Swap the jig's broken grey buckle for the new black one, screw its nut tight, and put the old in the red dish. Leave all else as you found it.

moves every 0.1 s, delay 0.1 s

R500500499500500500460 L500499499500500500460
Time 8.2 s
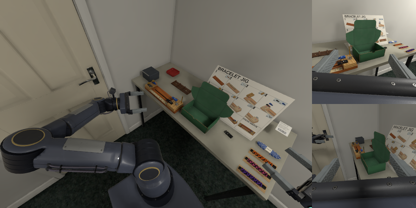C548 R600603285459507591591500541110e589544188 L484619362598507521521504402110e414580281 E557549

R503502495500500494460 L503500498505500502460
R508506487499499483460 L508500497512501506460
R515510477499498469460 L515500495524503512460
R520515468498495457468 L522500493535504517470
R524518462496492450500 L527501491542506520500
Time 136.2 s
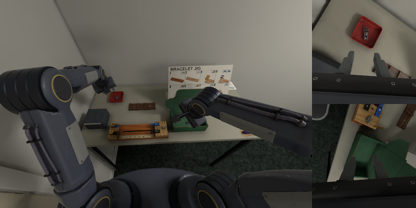C549 R533621330493594535449467579036e580536252 L425634389493591542588486545042e438543296 E497550

hold
hold
hold
hold
hold
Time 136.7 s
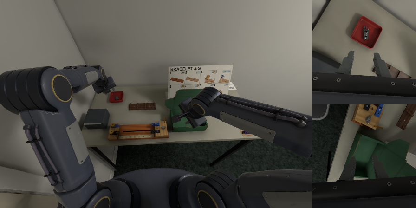C549 R533621330493593535449467579036e580536252 L425634389493591542588486546042e438543296 E497550

done
